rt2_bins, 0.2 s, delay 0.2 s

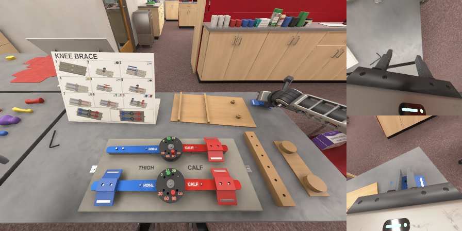R 634 -494 31, 79 -23 -57, -27 -96 0, 13. L 202 440 149, 0 0 -100, -91 42 0, 62. Base. Head 0 47. Camera 120 0 430, 68 0 -73, 0 -100 0

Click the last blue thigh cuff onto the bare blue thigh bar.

0 106 132 128 128 128 128 224 128 128 128 128 128 128 112 128 128 128 128 128
